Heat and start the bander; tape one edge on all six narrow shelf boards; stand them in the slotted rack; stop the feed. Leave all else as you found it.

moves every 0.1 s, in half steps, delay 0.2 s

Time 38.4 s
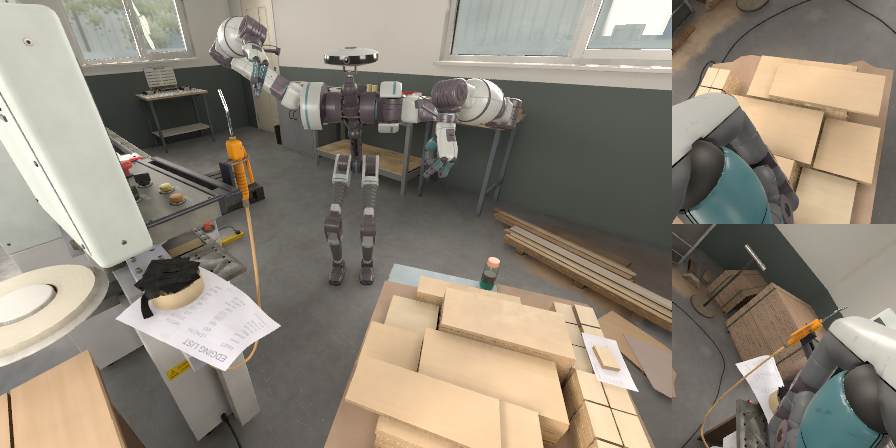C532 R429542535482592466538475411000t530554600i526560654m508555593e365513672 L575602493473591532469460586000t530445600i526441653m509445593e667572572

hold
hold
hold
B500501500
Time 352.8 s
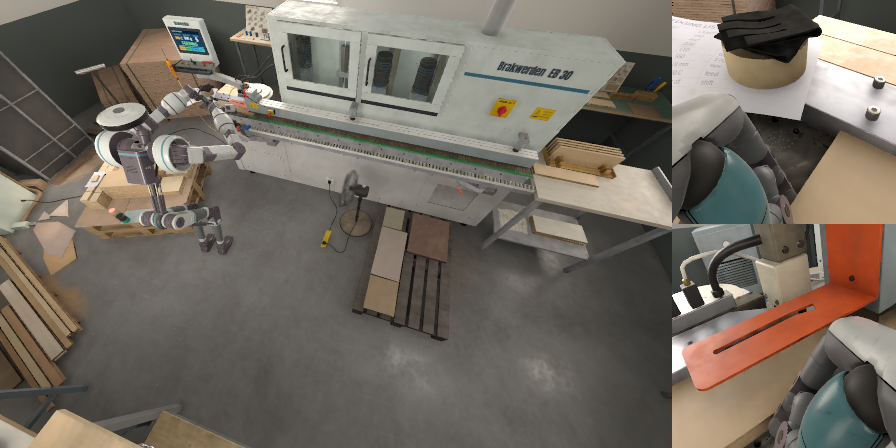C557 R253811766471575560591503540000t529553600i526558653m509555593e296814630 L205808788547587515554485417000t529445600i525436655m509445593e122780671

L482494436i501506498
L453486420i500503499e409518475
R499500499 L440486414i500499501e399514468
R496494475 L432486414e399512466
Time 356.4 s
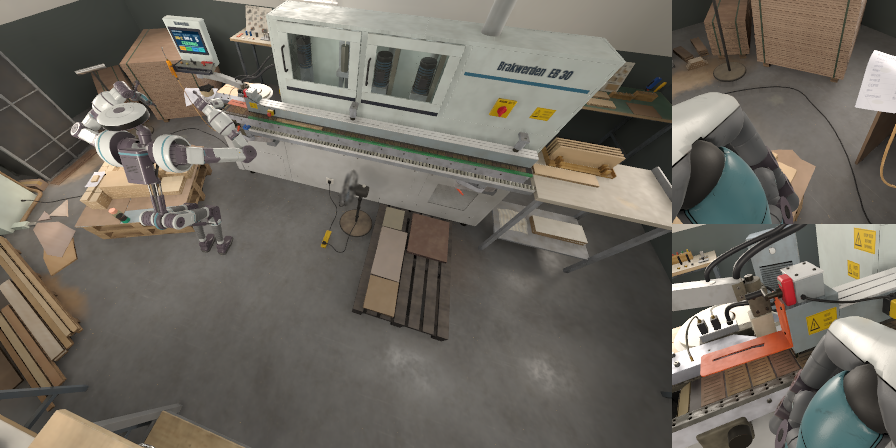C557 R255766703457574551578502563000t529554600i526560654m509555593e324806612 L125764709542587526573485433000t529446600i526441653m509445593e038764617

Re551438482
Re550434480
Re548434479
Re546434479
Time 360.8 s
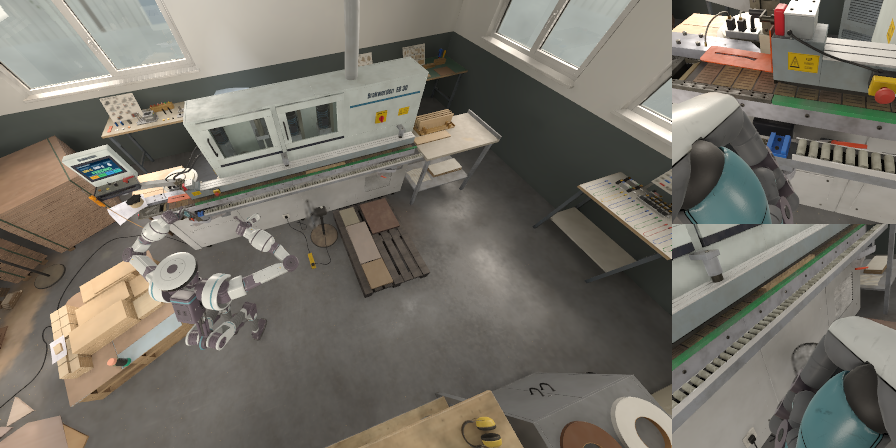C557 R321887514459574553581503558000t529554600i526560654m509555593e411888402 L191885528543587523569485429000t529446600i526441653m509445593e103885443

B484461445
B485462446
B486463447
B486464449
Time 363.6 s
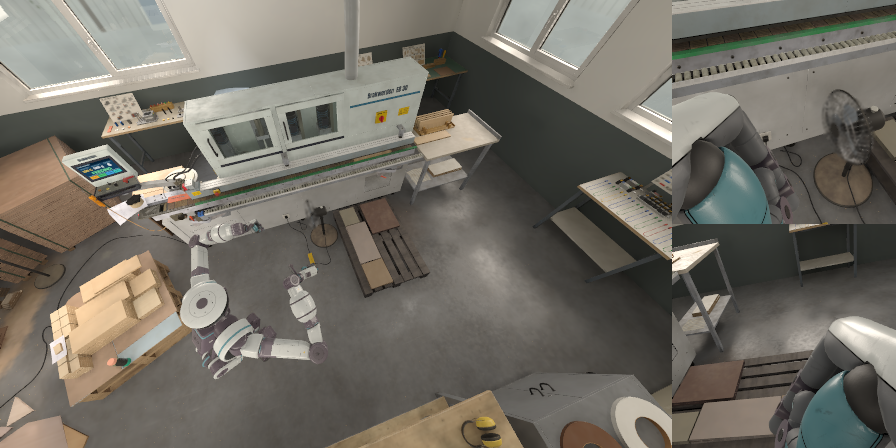C557 R443887410493574567600502508000t529554600i526560654m509555593e462888272 L339885489549587498522485404000t529446600i526441653m509445593e217885463

B528481487
B532478485
B536475483
B540472481
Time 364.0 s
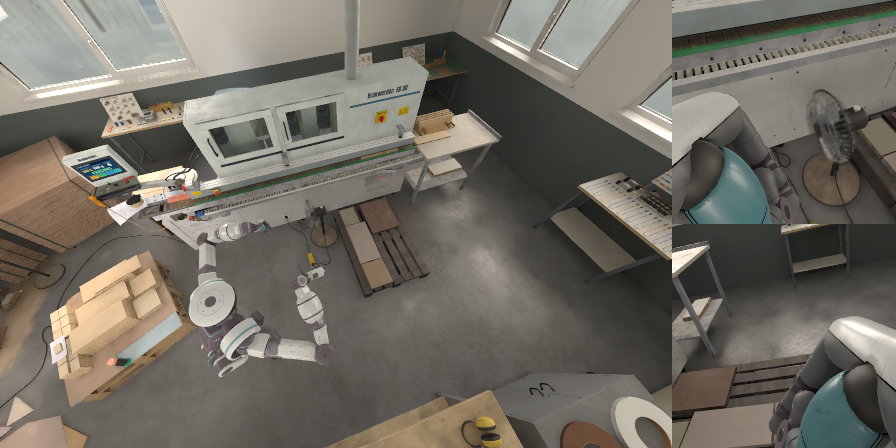C557 R458887407496574567600502504000t529554600i526560654m509555593e474888269 L357885490549587496519485403000t529446600i526441653m509445593e236885468

B543470480
B546468478
B549465477
B552463475
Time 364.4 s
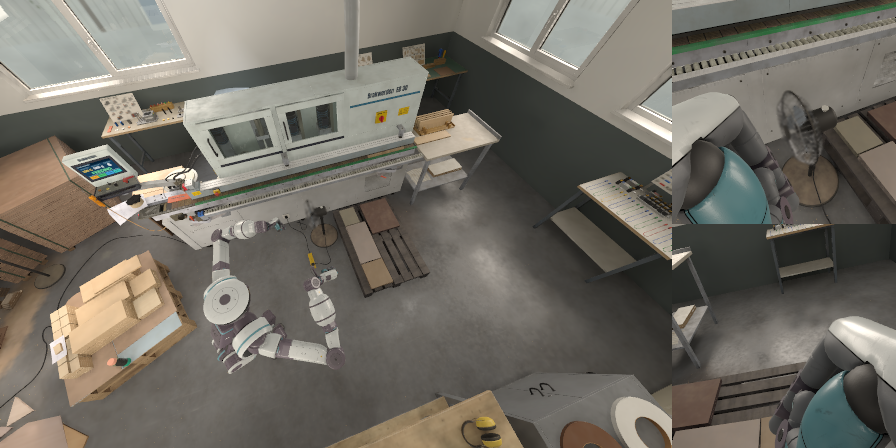C557 R484887403499574567600502499000t529554600i526560654m509555593e493888263 L388885490549587493514485402000t529446600i526441653m509445593e266885476

B554462475
B556461473
B558459473
B559458472
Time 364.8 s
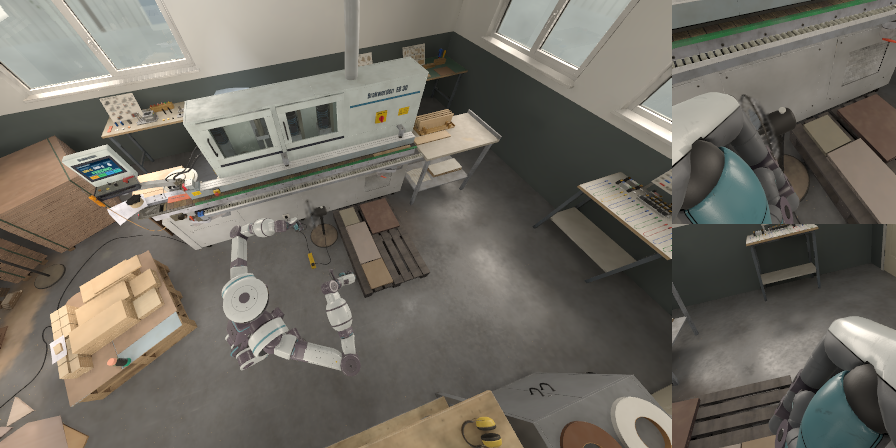C557 R517887394504574567600502492000t529554600i526560654m509555593e516888254 L427885488548587490507485401000t529446600i526441653m509445593e306885483

B560457471
B560457471
B561457471
B561457471
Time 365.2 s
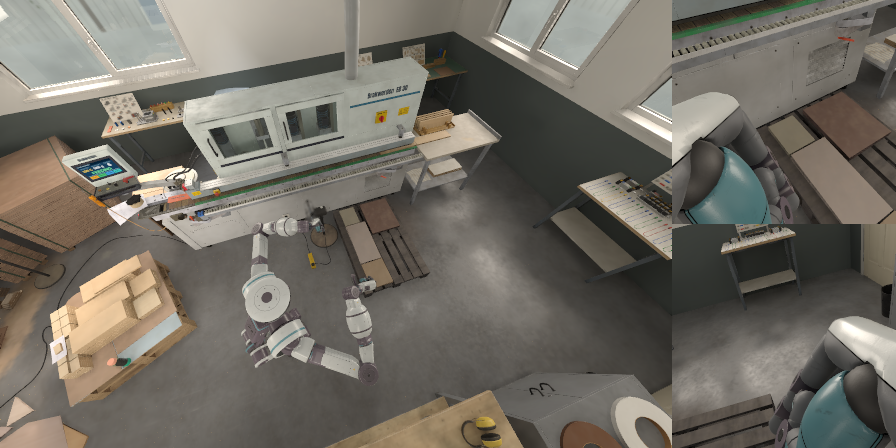C557 R553887381509574566599502483000t529554600i526560654m509555593e541888242 L471885483547587486499485401000t529446600i526441653m509445593e350885487

B560457471
B559458472
B558459472
B557460473
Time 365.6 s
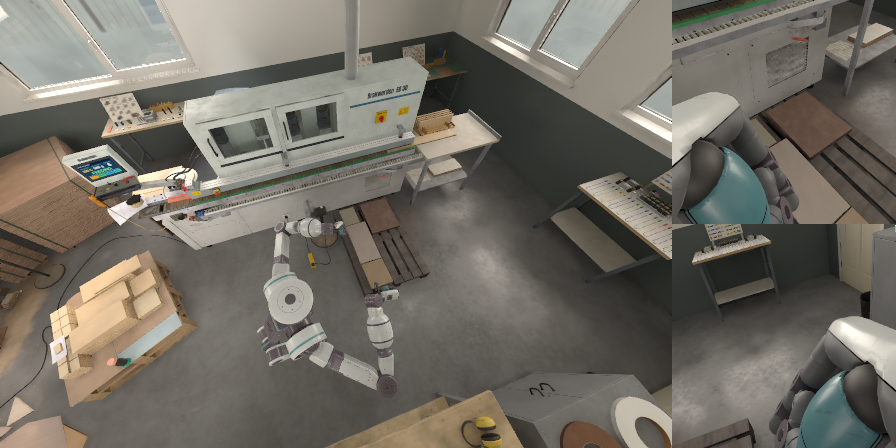C557 R589887365515574565597502475000t529554600i526560654m509555593e565888228 L516885473546587482490485402000t529446600i526441653m509445593e395885488

B555461474
B553463475
B550465476
B547467478
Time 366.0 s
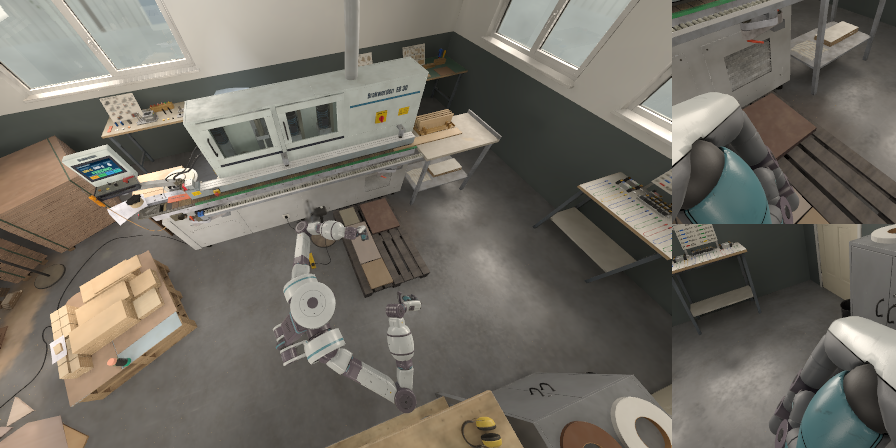C557 R625887346520574564594503467000t529554600i526560654m509555593e586888213 L561885460544587478482485403000t529446600i526441653m509445593e437885485

B544469479
B540471481
B537474482
B533477484
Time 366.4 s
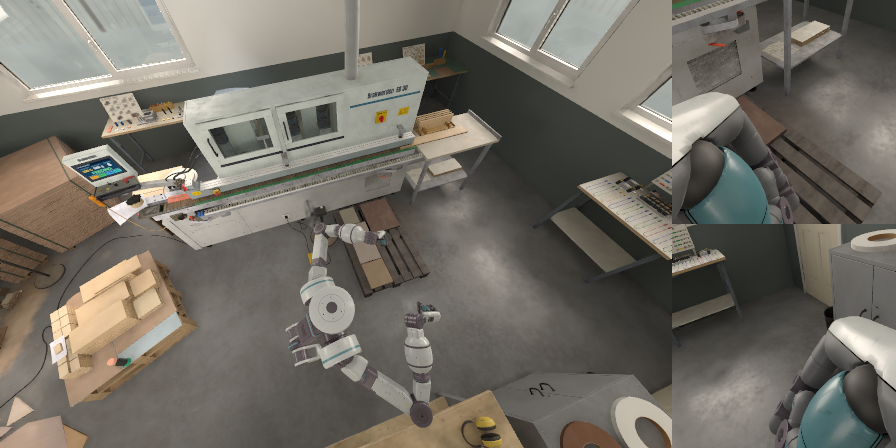C557 R646887332524574563592503462000t529554600i526560654m509555593e602888199 L589885449543587476477485404000t529446600i526441653m509445593e470885481

B529480486
B525483489
B521486491
B516489492
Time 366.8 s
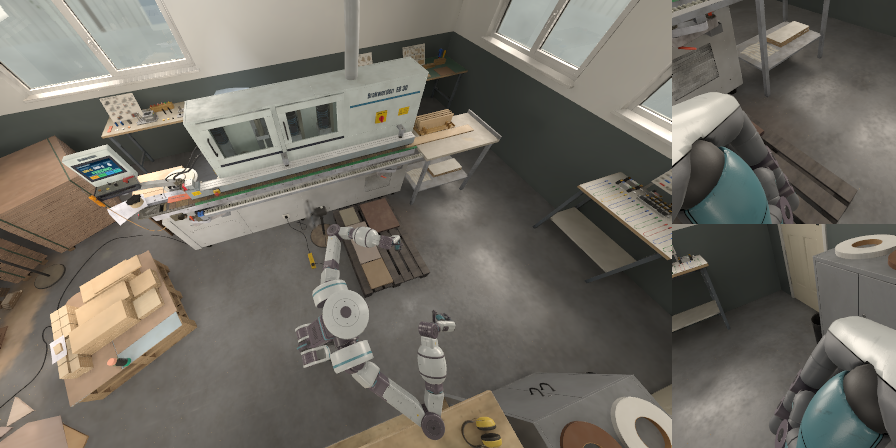C557 R663887319526574562591503458000t529554600i526560654m509555593e612888190 L611885439541587474472485405000t529446600i526441653m509445593e492885476

B511492494
B506496497
hold
hold
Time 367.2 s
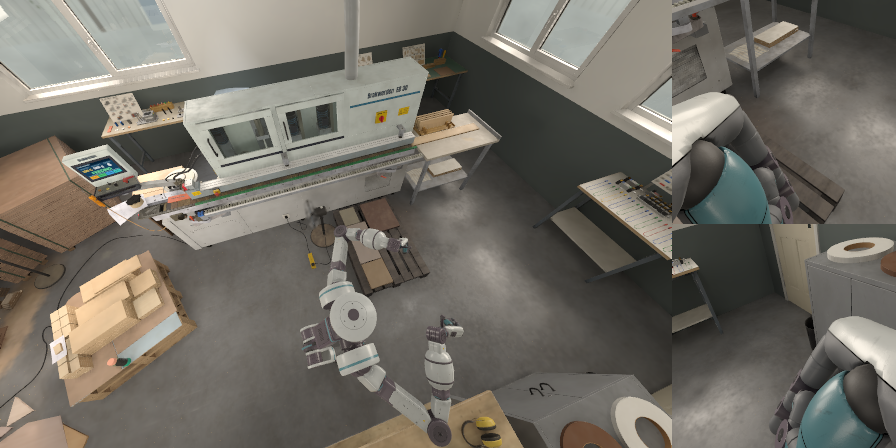C557 R671887313528574561590503456000t529554600i526560654m509555593e616888186 L621885434541587473470485406000t529446600i526441653m509445593e501885474

hold
hold
hold
hold
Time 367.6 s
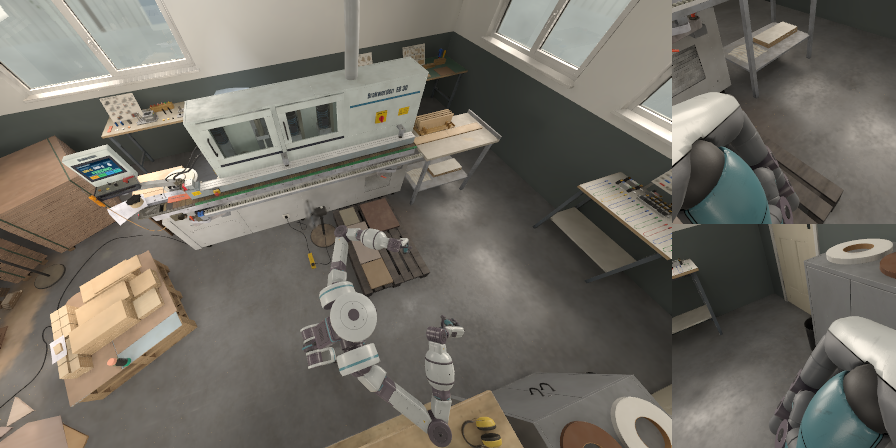C557 R670887314528574561590502456000t529554600i526560654m509555593e616888186 L620885435541587473470485406000t529446600i526441653m509445593e500885475

hold
hold
hold
B502500500
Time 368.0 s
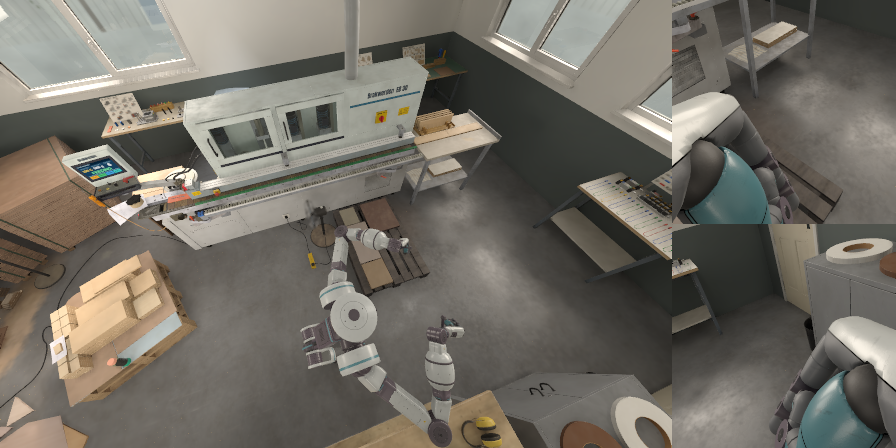C557 R670887314528574561590502456000t529554600i526560654m509555593e616888186 L621885434541587473470485406000t529446600i526441653m509445593e501885474

B506500500
B510500500
B514500500
B518500500
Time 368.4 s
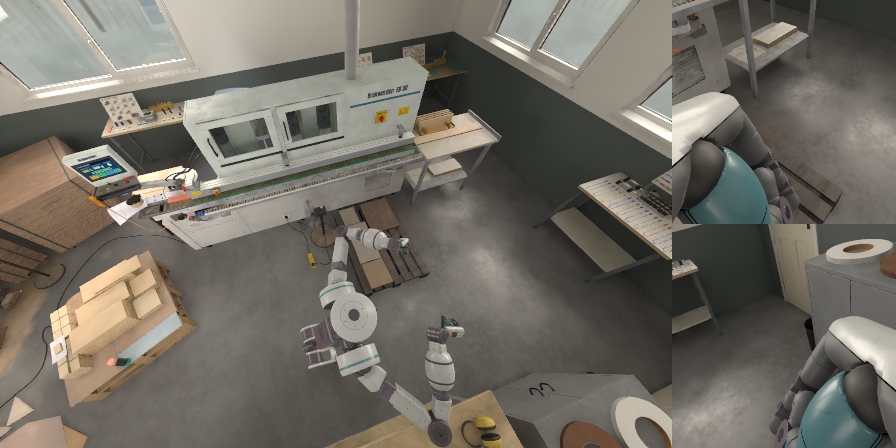C557 R671887314528574561590502456000t529554600i526560654m509555593e618888187 L622885435541587473470485406000t529446600i526441653m509445593e502885475

B521500500
B525501500
B528501500
B532501500
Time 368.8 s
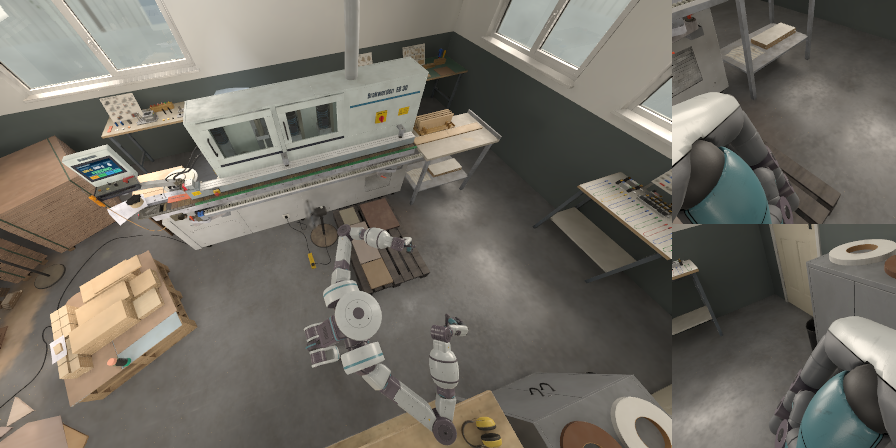C557 R679887316528574561590502456000t529554600i526560654m509555593e626888189 L629885437541587473470485406000t529446600i526441653m509445593e510885478

B535500500
B538500500
B542500500
B545501500
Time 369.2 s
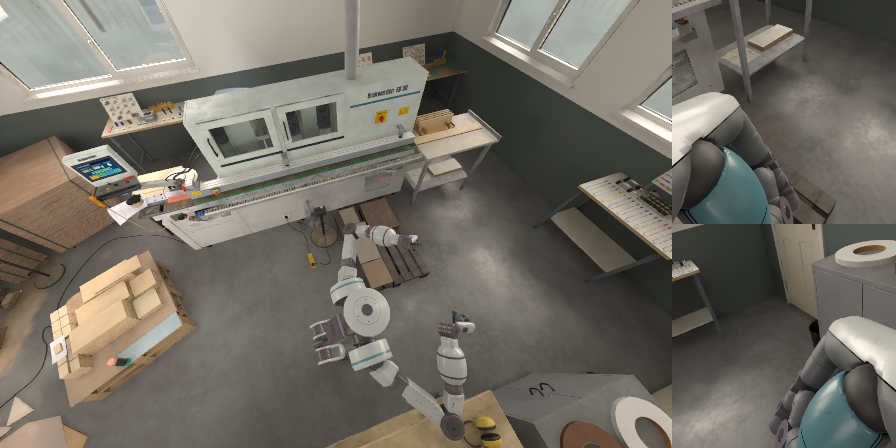C557 R692887321528574561590502456000t529554600i526560654m509555593e640888194 L642885442541587473470485406000t529446600i526441653m509445593e524885482

B548501500
B551501500
B554501501
B556501501
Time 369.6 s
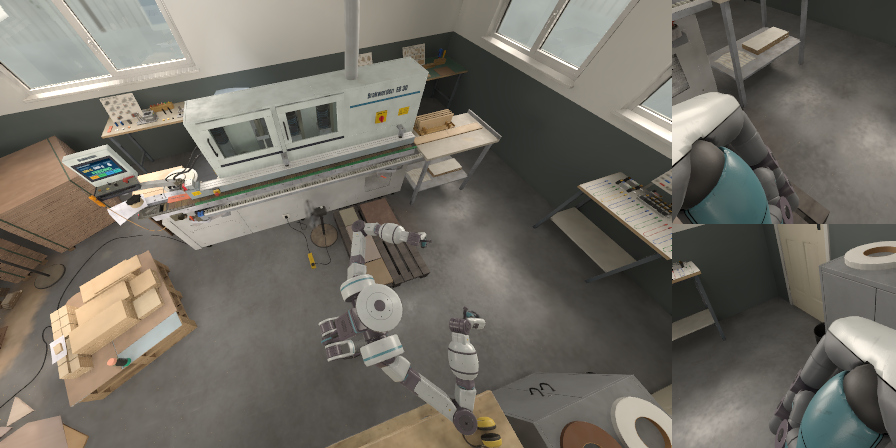C557 R710887327528574561590502456000t529554600i526560654m509555593e658888200 L660885448541587473470485406000t529446600i526441653m509445593e543885489

B559500500
B562500500
B564501500
B566501500
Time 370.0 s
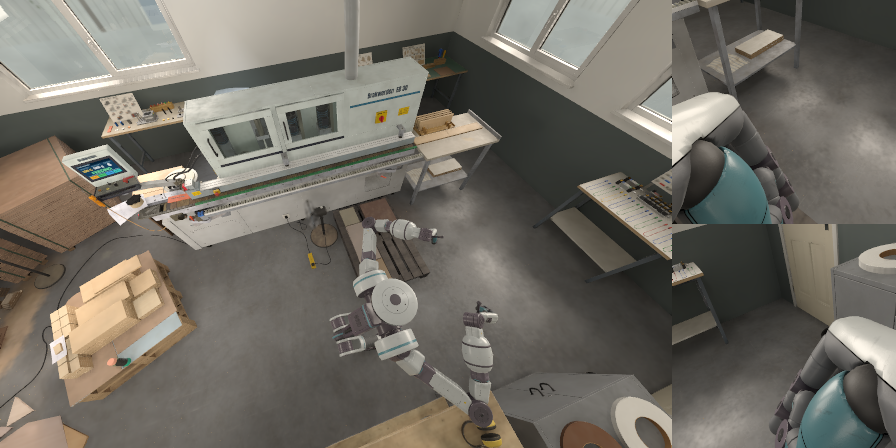C557 R735887335528574561590502456000t529554600i526560654m509555593e682888208 L685885456541587473471485406000t529446600i526441653m509445593e565885496

B568501500
B570501500
B572501500
B574501500
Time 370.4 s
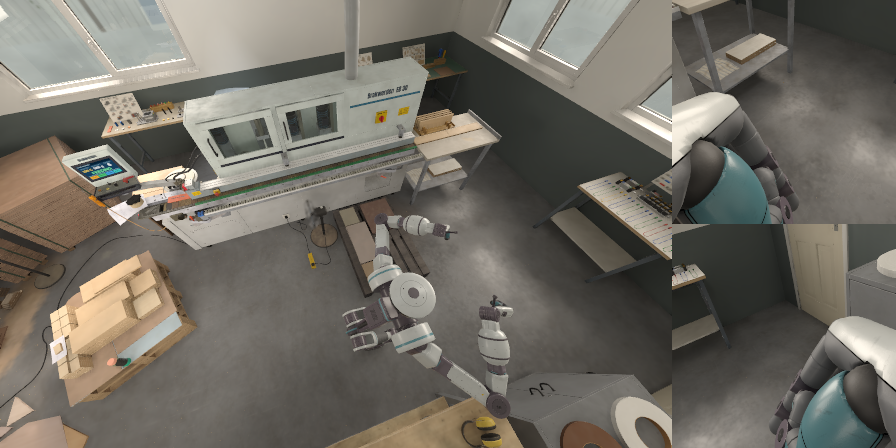C557 R758887343528574561590502456000t529554600i526560654m509555593e708888217 L709885464541587473471485406000t529446600i526441653m509445593e592885505

B575501501
B576501501
B577501500
B578501500
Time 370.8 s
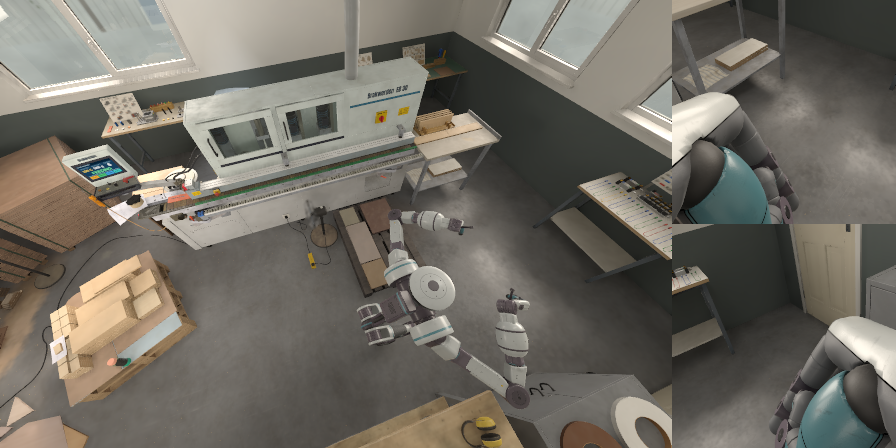C557 R788887353528574561590502456000t529554600i526560654m509555593e738888227 L738885474541587473471485406000t529446600i526441653m509445593e621885515

B579501500
B580501500
B580501500
B581501500
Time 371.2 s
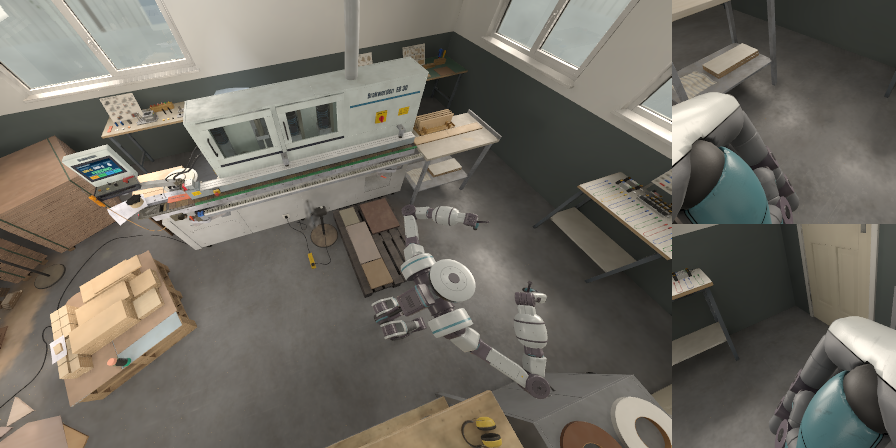C557 R818887364528574561590502456000t529554600i526560654m509555593e769888237 L768885484541587473471485406000t529446600i526441653m509445593e652885525

B581501500
B581501500
B580501501
B579501501
